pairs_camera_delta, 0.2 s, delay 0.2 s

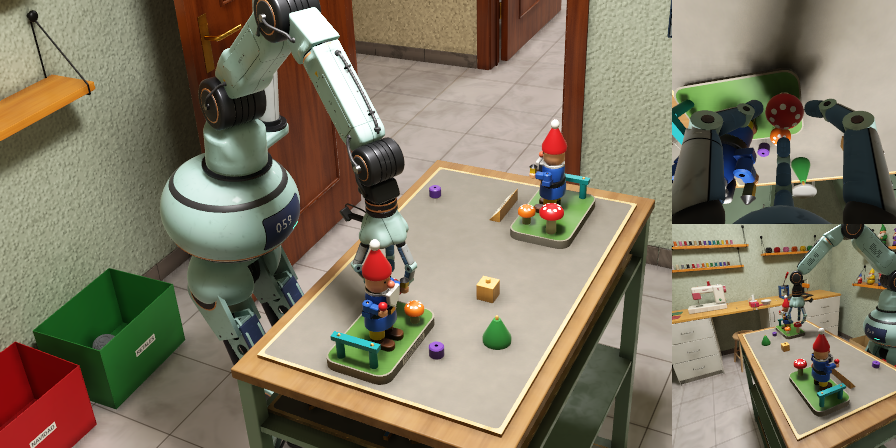R 100 101 1788, 10 85 52, 93 -26 25, 55, tips 0 -35 147, 30 18 146, -31 17 146. Base. Camera 1126, -9 -85 -52

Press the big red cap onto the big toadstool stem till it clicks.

position x=-49 y=-69 z=-39 rotation rx=+0.1 ry=+0.0 rz=+0.0 grip=+35 thumb thumb_x=+0 thumb_y=-18 thumb_z=+0 index index_x=+16 index_y=+9 index_z=+0 middle middle_x=-15 middle_y=+9 middle_z=+0 | base forward=+0 left=+0 turn_left=+0.0
